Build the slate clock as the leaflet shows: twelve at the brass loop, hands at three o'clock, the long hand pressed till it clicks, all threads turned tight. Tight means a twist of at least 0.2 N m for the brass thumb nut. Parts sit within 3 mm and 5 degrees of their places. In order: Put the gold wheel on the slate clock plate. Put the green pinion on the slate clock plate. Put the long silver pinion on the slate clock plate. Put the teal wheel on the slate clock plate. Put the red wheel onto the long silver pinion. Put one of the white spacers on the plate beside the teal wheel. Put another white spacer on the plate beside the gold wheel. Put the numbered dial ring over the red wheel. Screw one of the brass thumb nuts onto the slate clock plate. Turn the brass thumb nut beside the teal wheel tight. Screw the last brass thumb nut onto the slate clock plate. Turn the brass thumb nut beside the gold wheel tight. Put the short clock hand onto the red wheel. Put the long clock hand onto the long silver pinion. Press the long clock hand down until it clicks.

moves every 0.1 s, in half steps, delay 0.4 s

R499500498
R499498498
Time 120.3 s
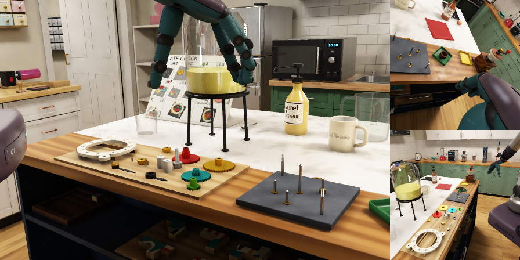C515 R499515374500600500597500526096t515488623i521606624m504606625r487607622l472604602e402422393

hold
Re495508503
Re491516504
Re489522505
Re487526507
Re487528507
R498498501e486534508
Re483538507
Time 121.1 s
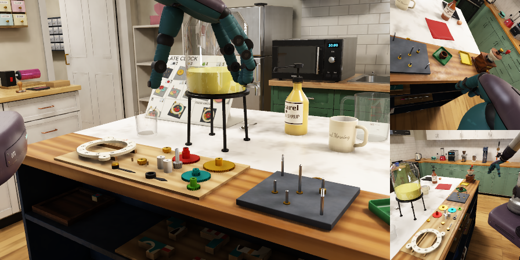C515 R499515374500600500597500526096t515488623i521606624m504606625r487607622l472604602e402423394

Re483542507
Re483546507
R499498498e484550509
Re484552509
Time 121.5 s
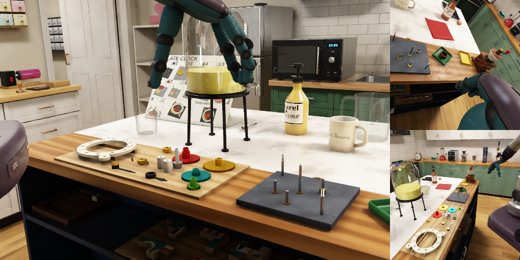C515 R499515374500600500597500526096t515488623i521606624m504606625r487607622l472604602e400428395

Re486552508
Re487552507
Re489552505
Re489552505
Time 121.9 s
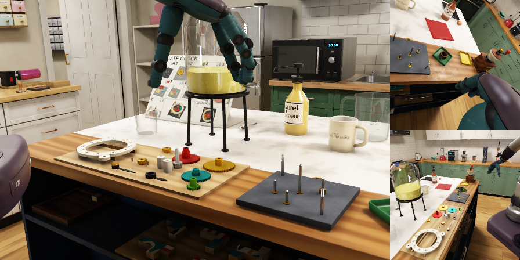C515 R499515374500600500597500526096t515488623i521606624m504606625r487607622l472604602e397435396

Re491552504
Re492552503
Re494552502
Re495552503
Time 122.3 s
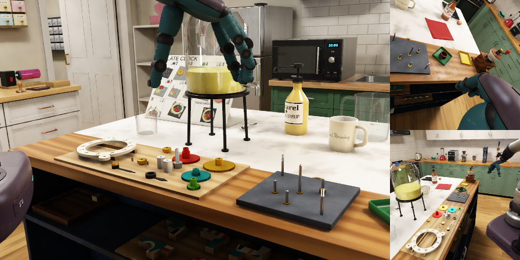C515 R499515374500600500597500526096t515488623i521606624m504606625r487607622l472604602e394444397

Re497552502
Re498552501
Re498552501
R499500498e500552500
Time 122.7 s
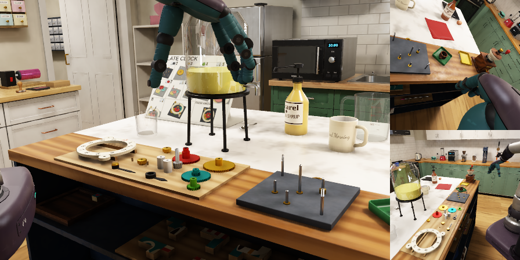C515 R499515374500600500597500526096t515488623i521606624m504606625r487607622l472604602e393453398

Re500552500
Re502544499
Re502536499
Re502526499
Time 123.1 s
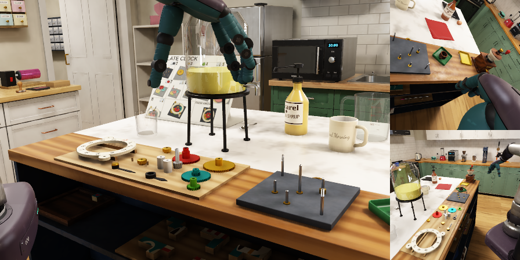C515 R499515374500600500597500526096t515488623i521606624m504606625r487607622l472604602e393462398

R499502498e502520499
Re502516499
hold
hold
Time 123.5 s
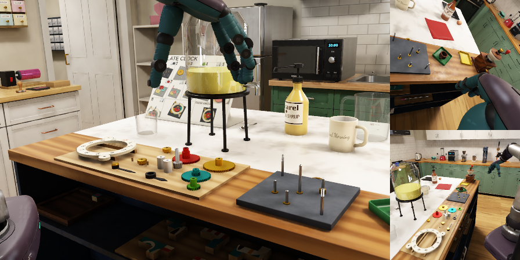C515 R499515374500600500597500526096t515488623i521606624m504606625r487607622l472604602e393470398

hold
hold
hold
Ri501500500r500492501l500499501
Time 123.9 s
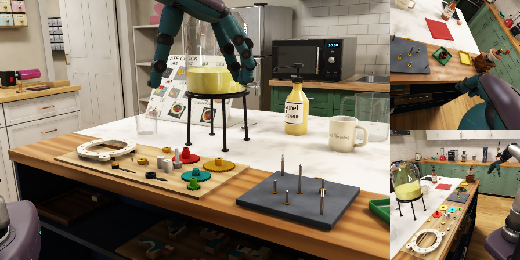C515 R499515374500600500597500526096t515488623i521606624m504606625r487607622l472604602e393473398

Ri502500500m501500500r500462496l502480507
Rm502500500r502437471l505448498
Ri502500500m502500500r502447450l507438471
Rr502475452l505460452
Rr501496473l502487464
Rl500500483
hold
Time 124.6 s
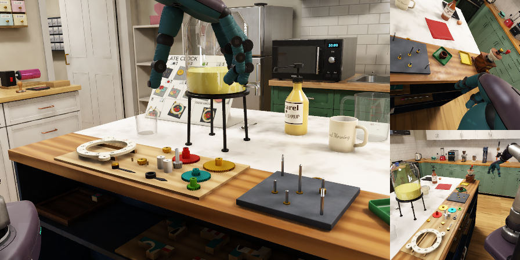C515 R499515374500600500597500526096t515488623i523605624m505606625r487565615l474579609e393473398

R499500506t500511501i500485501m500488500r500500499l500501497
R500502517500498500500t500512501
R503506542500496500500t500514501i500488500m500488500
R506512570502492499500t500512500i500489500m500488500
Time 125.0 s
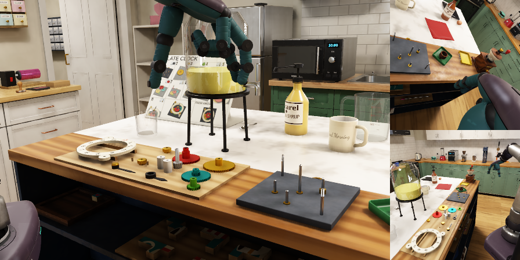C515 R499515374500600500597500526096t515488623i524605624m506606625r490540567l478538563e393473398

R509516595500490497500t500512500i500488500m500488500
R511520615500488497500t500512500i500488500m500488500
R512522627500486497500t500511500i500488500m500488500
R514522633502486499500t500510500i500495500m500488500
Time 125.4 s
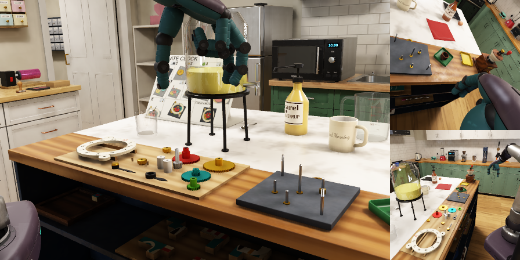C515 R500516377500600500596500527078t515500624i524590625m506594625r490540566l478539560e393473398

R514522633502486499500t500508500i500495500m500495500
R514522633502486499500t500502500m500496500
R512522634500486497500i500499500m500499500
R512522634500486497500t500505499i499496499m500495499r500500499l501500499
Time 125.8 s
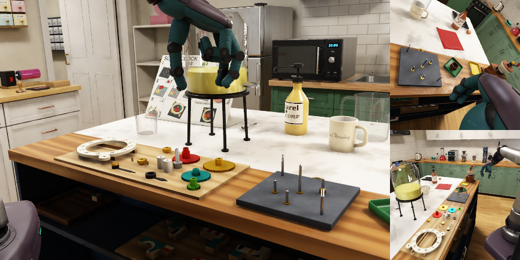C515 R502519395501600500594499533048t515515625i524576626m506579625r490540566l478539560e390474398

R512522634500486497500t500502500i500499500m500499500l501500500
R514522633503484498500t500505499i500497499m500497499l501500499
R513524631503484498500t500499500i500502500m500501500l500499500
R513528631503486498500t500499500
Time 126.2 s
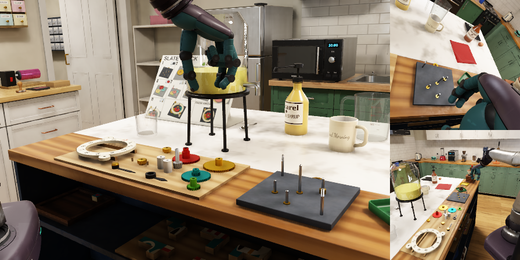C515 R504523418501600501591498541036t515520625i524571626m506572625r490540566l478539560e391473397

R513532631502486499500r500500501
R512538629502486499500
R512546624502486499500l500501500
R512556619502488496500
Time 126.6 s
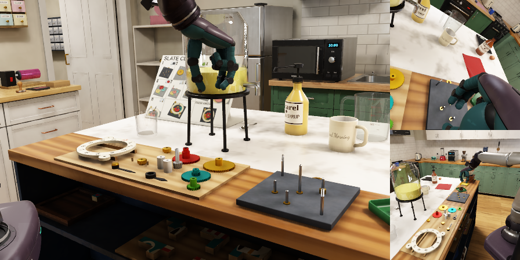C515 R506527441502600501587497549030t515524624i524569625m506569625r490540566l479539559e399473395

R509570612502488496500
R508586600503490498500e578526530
R505598580502492499500
R505608555502494499500
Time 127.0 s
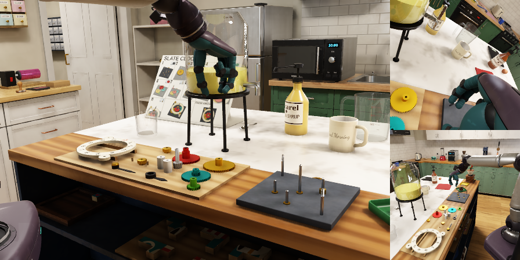C515 R509533464503600502583497556033t515523624i523571625m506570625r490540566l478539560e413475396

R500598532
R499576513
R497546502
R498522497
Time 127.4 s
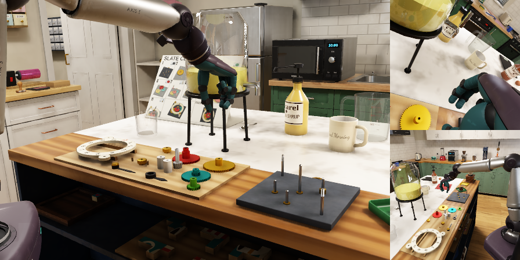C515 R511548482504600503579496561033t515523624i523571625m506570625r490540566l478539560e426479402

hold
hold
hold
hold
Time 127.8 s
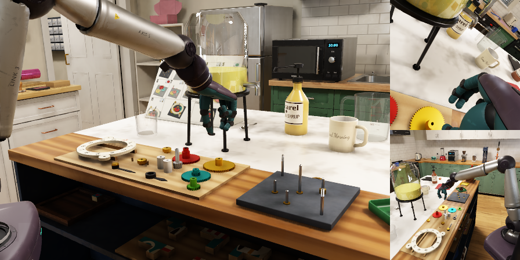C515 R511562487504600503578495562033t515523624i523571625m506570625r490540566l478539560e432481405

hold
R499498496
R498496494
hold
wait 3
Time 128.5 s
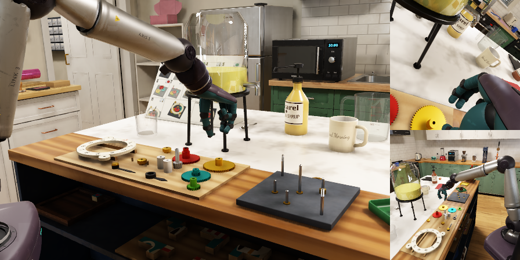C515 R511563487504600503578495562033t515523624i523571625m506570625r490540566l478539560e432481405

R502510499
R503524500
R502552499
R500572497
R500582497
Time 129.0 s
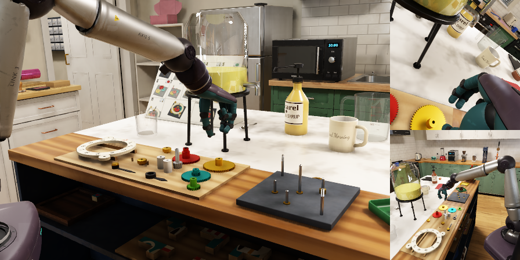C515 R511563486504600503578495562033t515523624i523571625m506570625r490540566l478539560e432481405

R499578498
R499562498
R498542497
R498522497
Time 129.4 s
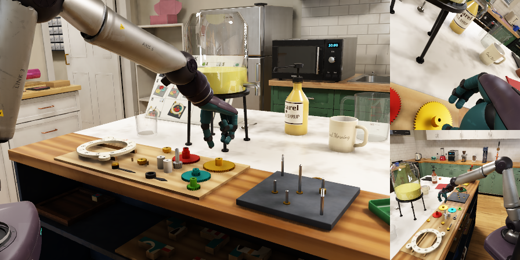C515 R512572487504600503578495562033t515523624i523571625m506570625r490540566l478539560e434482407

hold
hold
hold
hold
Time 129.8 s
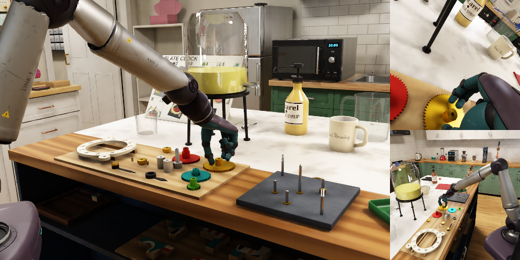C515 R512582487504600503578495562033t515523624i523571625m506570625r490540566l478539560e438485411

Rt500504500i500496500m500496500
hold
Rt500504500i500496500m500496500
Rt500504500i500496500m500496500
Ri500496500m500496500
Rt500503500i500496500m500496500
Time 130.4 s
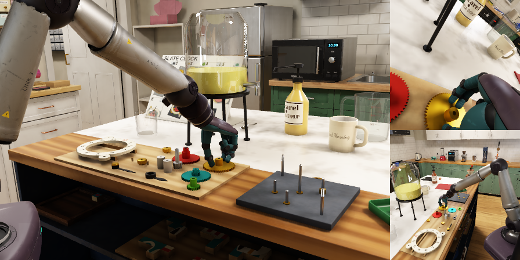C515 R511583487504600503578495562032t515523624i523570625m506570625r490540566l478539560e438485412

Rt500504500i500496500m500496500
Ri500496500m500496500
Rt500504500i500496500m500496500
Rt500499500i500496500m500501500
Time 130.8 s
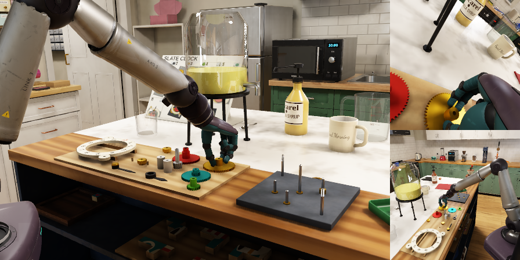C515 R511583487504600503578495562021t515529624i523565625m506564625r490540566l478539560e438485412

Ri500495500m500501500
Rt500504499i500499500m500497499r500500499
Rt501510497i499498498m500495498r500500497l501500498
Rt500507499i500500499m500497499
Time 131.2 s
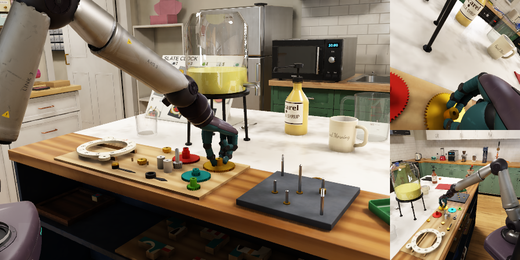C515 R511583487504600503578495562014t515531624i523560625m506561626r490540566l478539560e438485412

R499492498t500507498i500499499m500497499r500500497l501500497
R499482498t500507498i499497499r500500497
R499460498m500495498r500500497l500500498
R499434498r500500497l500500498
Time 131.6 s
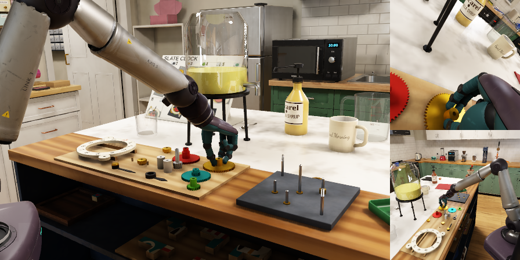C515 R511583487504600503578495562013t515531624i524559625m506560625r490540565l478539559e438485412

R501412494r500500497l500501498
R503400490t501508498i500496499l501501498
R513406471500502500500t501510498m500494498r500501498l500501498
R529422445500506500500t501511497i499496499r500501498l500501498
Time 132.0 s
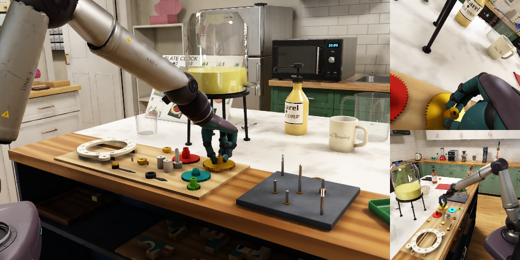C515 R511581487504600503578495562013t515533624i523559625m506561626r490540562l479540556e437485411

R544444417500510500500
R555464399500512500500i499495498r500501498l500501498
R560478391500512500500
R562488387500514500500
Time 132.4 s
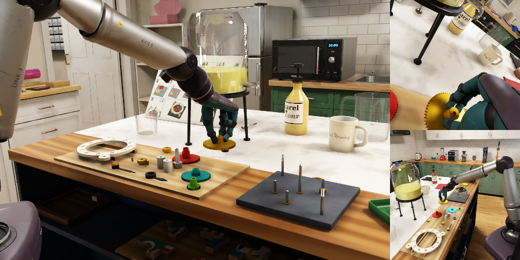C515 R512566485504600503578495562012t516533624i524559625m506560625r490540559l479541553e433482406

R561496385500514500500m500493497r499502499e514504458
R561500385500514500500
R560504388500514500500
R556508396500512500500
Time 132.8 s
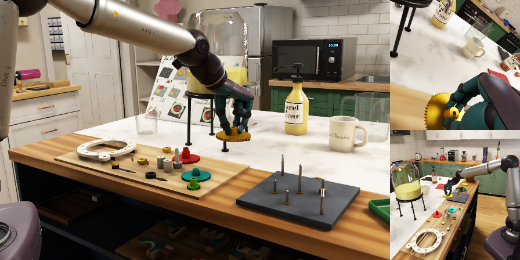C515 R521558470504600503582495557012t516533624i524559625m506560626r490541556l478542551e431480399

R546514413500510500500
R530520439500508500500
R517518466
hold
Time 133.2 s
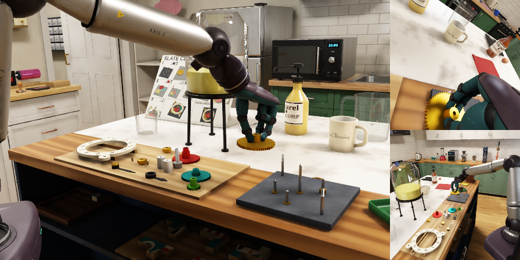C515 R532558451504600503587495550012t516533624i524559625m507560626r490543556l478542551e433481392

hold
hold
hold
hold
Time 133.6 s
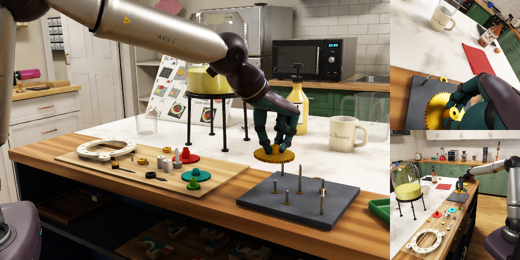C515 R539561439504600502589495545012t516533624i524559625m507560626r490543556l478542551e437483388

hold
hold
R498498501
hold
Ri499496499m499493497
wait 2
R496504498497500500500
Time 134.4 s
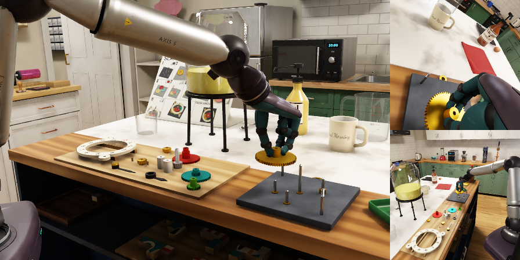C515 R539562439504600502589495545012t516533624i524559625m507560626r490543556l478542551e437483388

R496510498496500498500
R496524498493500497500
R498536497493500497500
R499546498
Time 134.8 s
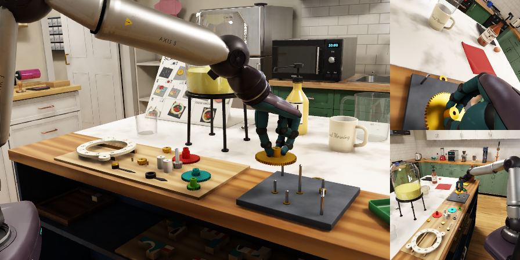C515 R539562439504600502589495545012t516533624i524559625m506560625r490543556l478542551e437483388

R499546498
R499540498
R497530500
R497520500
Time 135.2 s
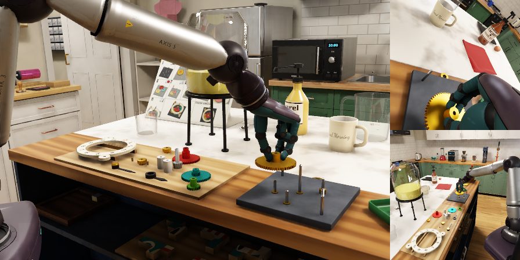C515 R539566438506600499589496545012t516533624i524559625m506560625r490543556l478542551e437483390

R498516497
hold
hold
hold
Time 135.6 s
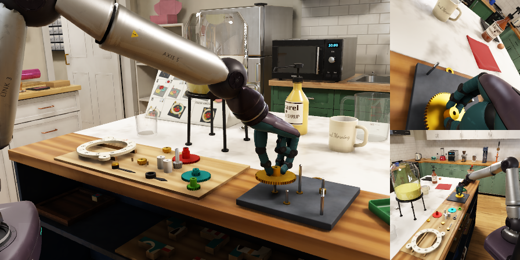C515 R539573438506600498589496546012t516533624i524559625m506560625r490543556l478542551e440485391

hold
hold
hold
hold
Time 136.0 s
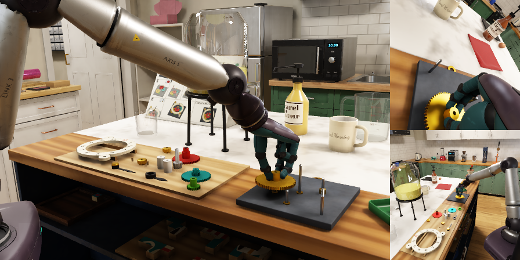C515 R539575438506600498589496546012t516533624i524559625m506560625r490543556l478542551e441485391

hold
R499506498
R499514498
R499522498
R499524498
R499520498
R499514498
